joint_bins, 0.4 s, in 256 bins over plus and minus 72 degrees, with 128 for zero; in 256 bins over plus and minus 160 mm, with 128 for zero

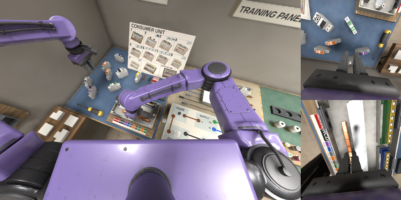R joints 86 5 78 110 -70 -95 -114, 294 85 43, 0 2 -100, 93 -36 0, 11. L joints 146 39 19 96 -26 -76 111, 520 332 186, 0 0 -100, -93 36 0, 19. Torso joints 776. Base. Head 0 64. Camera 112 0 621, 44 0 -90, -1 -100 0

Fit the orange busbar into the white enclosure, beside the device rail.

130 127 128 127 133 126 128 0 128 128 128 128 128 128 128 51 128 128 128 128 128 128
